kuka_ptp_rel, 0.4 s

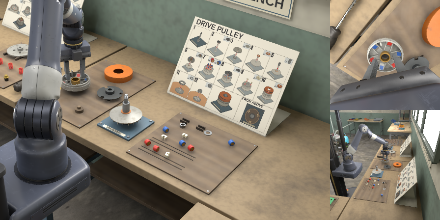R joints -35 41 81 0 58 -30, 457 275 62, 0 -1 -100, 91 -42 0, 45. Torso joints 447. Base. Camera -681 -969 1000, 68 49 -54, 61 -79 5

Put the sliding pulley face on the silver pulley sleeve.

PTP_REL {A1 -0.01, A2 1.12, A3 0.44, A4 0.00, A5 -1.56, A6 0.02}
